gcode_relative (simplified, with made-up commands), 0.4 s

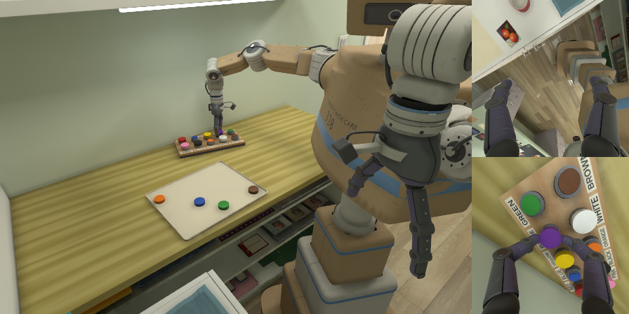R 348 -648 51, 0 0 -100, 35 94 0, 34, tips 0 -25 146, 0 25 147. L 225 341 370, 0 0 -100, 0 -100 0, 126, tips 0 75 146, 0 -74 147. Base. Camera 465 595 661, -13 -84 -52, -98 17 -3

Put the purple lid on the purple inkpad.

T1 G91 G1 X-0.7 Y-0.3 Z-0.5 A0.0 B0.0 C0.0 S42.2
T1 M100 (thumb) 0.0 -4.2 0.3
T1 M100 (index) 0.0 3.8 0.2
